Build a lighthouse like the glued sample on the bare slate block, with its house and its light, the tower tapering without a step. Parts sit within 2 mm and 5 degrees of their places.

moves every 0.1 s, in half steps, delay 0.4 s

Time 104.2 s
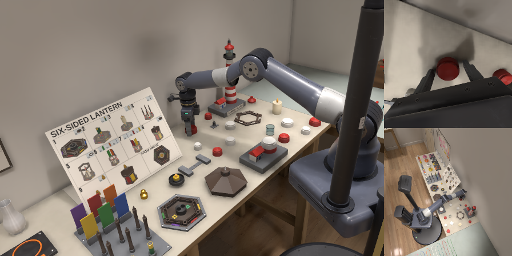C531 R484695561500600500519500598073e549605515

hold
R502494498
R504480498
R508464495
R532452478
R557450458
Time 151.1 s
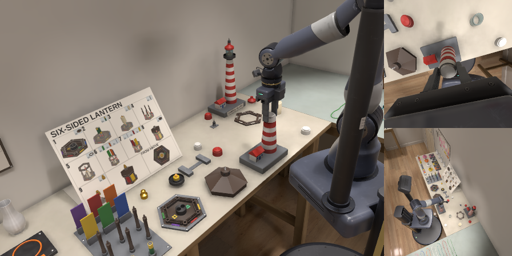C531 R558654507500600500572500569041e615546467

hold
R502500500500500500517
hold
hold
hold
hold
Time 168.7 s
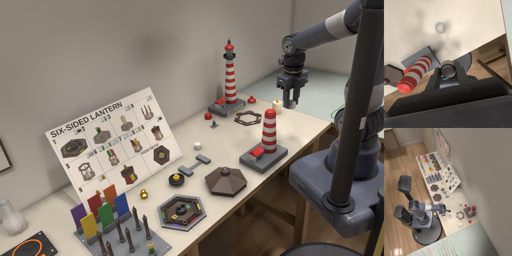C531 R580650522500600501585499552037e619546463

R445476459
R458496469
R479516484
R492520495
hold
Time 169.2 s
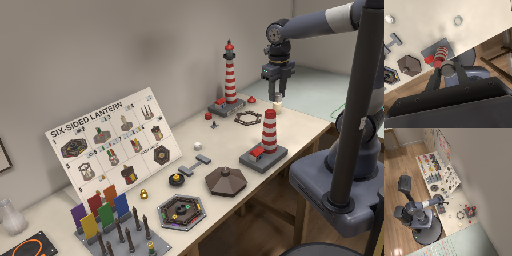C531 R563636510500600501585500552037e625547459

hold
hold
R500512502
R500524502
R500528502
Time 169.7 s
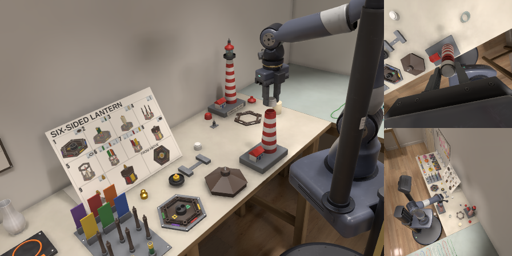C531 R559638506500600500585500552037e623546461

R500522500
R502518500
R502514500
R502510500
R500508500
hold
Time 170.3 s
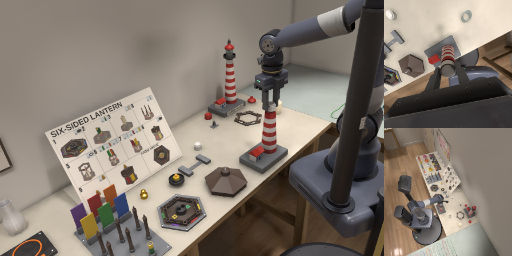C531 R558643507500600500585500552037e620546463

hold
R502500500
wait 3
R502500500500500500517
hold
hold
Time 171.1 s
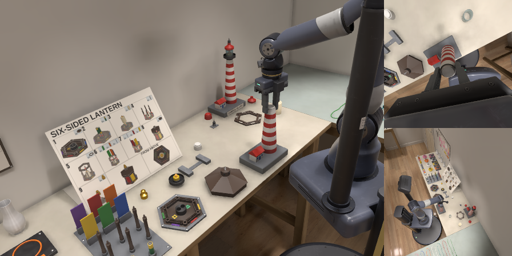C531 R558646507500600500585500552037e619546464

hold
hold
hold
R500482502
R498468506
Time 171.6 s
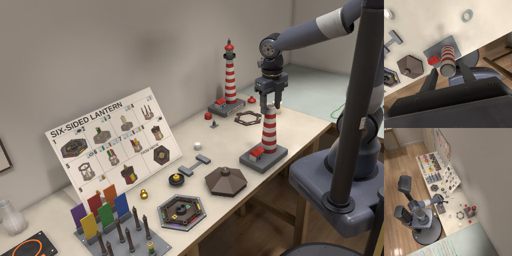C531 R559646507500600500585500552054e619546464

R481478531502504500500
R463500557502510502500
R450518578504514502500
R445530584506516502500
R443538588508518503500
R445540586508518505500
R445542586508520505500
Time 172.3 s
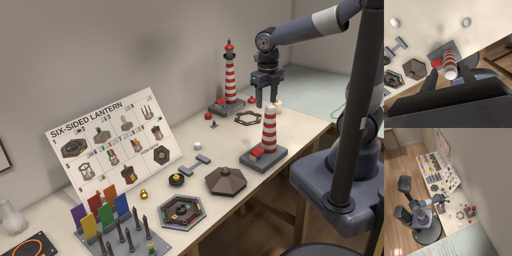C531 R554642513499600501587500549054e616546467

R445542586510520503500
R445542586510522503500
R445544586510522503500
R445546586510520503500
R445544584510520503500
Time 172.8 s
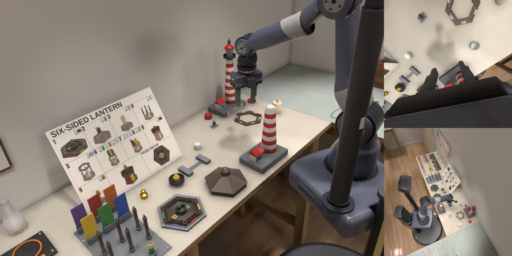C531 R539652536497600506594500534054e596551484

R445546584510522503500
R445546584510520503500
R447546582510518501500
R447548582508518501500
R450550576508518501500
